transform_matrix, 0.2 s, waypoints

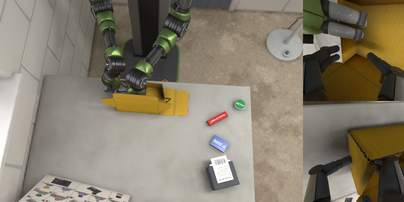R 485 -112 12, 26 29 -92, -6 96 28, 5, tips 0 -10 126, 12 12 129, -12 12 129. L 531 -80 68, 11 -60 -80, 3 80 -60, 64, tips 0 41 140, 12 -40 141, -12 -40 141. Base. Camera 969 108 1435, -30 -3 -95, -8 100 -1
right matrix: -0.964 -0.065 0.257 0.485 0.013 0.957 0.289 -0.112 -0.265 0.282 -0.922 0.012; gripper: 0.005; thumb: 0.000 -0.010 0.126; index: 0.012 0.012 0.129; middle: -0.012 0.012 0.129
left matrix: -0.994 0.034 0.105 0.531 -0.036 0.801 -0.597 -0.080 -0.105 -0.597 -0.795 0.068; gripper: 0.064; thumb: 0.000 0.041 0.140; index: 0.012 -0.040 0.141; middle: -0.012 -0.040 0.141
base: 0.000 0.000 0.000

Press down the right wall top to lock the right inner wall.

right matrix: -0.964 -0.064 0.258 0.486 0.014 0.957 0.290 -0.111 -0.265 0.284 -0.922 0.011; gripper: 0.001; thumb: 0.000 0.002 0.118; index: 0.012 0.001 0.123; middle: -0.012 0.000 0.123
left matrix: -0.993 0.034 0.111 0.531 -0.039 0.802 -0.596 -0.074 -0.109 -0.596 -0.795 0.044; gripper: 0.065; thumb: 0.000 0.041 0.139; index: 0.012 -0.041 0.141; middle: -0.012 -0.041 0.141
